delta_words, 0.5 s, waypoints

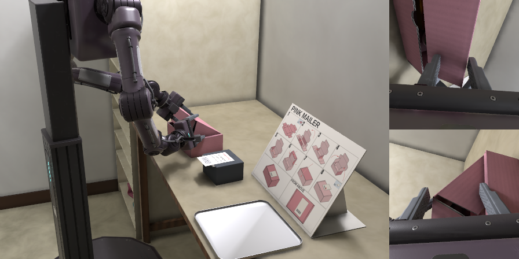R 12 703 1713, 52 1 85, 28 94 -18, 79. L -30 688 1750, 70 69 19, 62 -72 32, 43. Base. Camera 827, 0 38 92, 100 0 0

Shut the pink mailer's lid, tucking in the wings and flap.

R left 1 down 6 near 1 tipnear 1 tipleft 1 open 3 L left 2 down 29 tipaway 2 cw 1 tipright 6 close 1
